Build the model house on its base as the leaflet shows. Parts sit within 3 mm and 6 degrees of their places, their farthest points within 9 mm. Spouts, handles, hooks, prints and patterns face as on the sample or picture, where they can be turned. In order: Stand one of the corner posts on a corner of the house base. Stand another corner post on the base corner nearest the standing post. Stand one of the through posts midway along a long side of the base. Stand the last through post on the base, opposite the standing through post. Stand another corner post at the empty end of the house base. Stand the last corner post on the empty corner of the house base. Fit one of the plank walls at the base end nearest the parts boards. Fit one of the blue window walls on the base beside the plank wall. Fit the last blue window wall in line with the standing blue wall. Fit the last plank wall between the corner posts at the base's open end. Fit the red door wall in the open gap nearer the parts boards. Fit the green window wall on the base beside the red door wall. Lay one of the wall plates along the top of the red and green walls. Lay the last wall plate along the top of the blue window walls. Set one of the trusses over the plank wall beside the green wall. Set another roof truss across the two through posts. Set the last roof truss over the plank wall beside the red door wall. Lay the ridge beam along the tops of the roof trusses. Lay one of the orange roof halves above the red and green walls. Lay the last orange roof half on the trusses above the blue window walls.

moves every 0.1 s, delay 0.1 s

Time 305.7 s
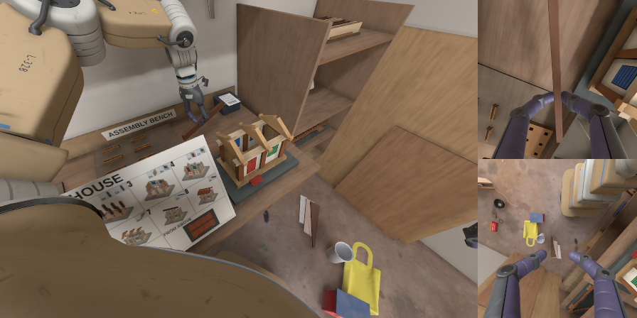C549 R600566260500600499410500543034t500475646i500525647e626494213 L465596375501600502587500451005t500512645i500490646e436513328 E525550

L509493493500503500500
L519486486500506500500
L529480481501509500500
L535477477501512500500e519480492
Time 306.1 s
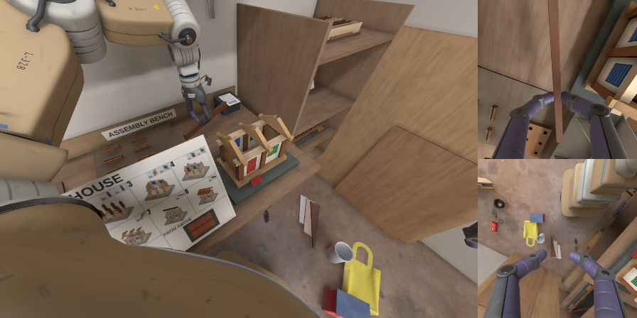C550 R600566260500600499410500543034t500475646i500525647e626494213 L469593373501600502585500448005t500512645i500490646e437511328 E525550

L539475477500513500500
L542473478500513500500
L544474478500513499500e532482488
L542477478500513499500e532483486
